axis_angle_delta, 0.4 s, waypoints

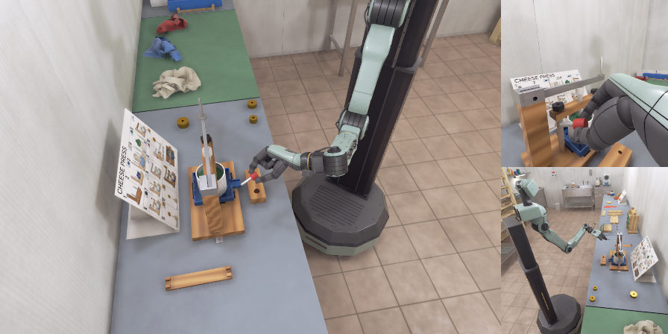R 707 -119 1084, 54 -48 -69, -33 -87 36, 7, tips 19 38 148, 21 73 150, 8 54 76, -13 52 68. Base. Camera 1307 310 1969, -53 -39 -75, -58 82 -3

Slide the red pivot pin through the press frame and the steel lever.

position: 4.5 -0.1 2.3; rotation: 0.24 -0.70 -0.67 26.1; gripper: 0.0; thumb: 0.1 1.5 -0.4; index: 0.2 -1.4 -0.4; middle: 0.0 -0.1 0.0; ring: 0.0 -0.1 0.0
base: 0.0 0.0 0.0
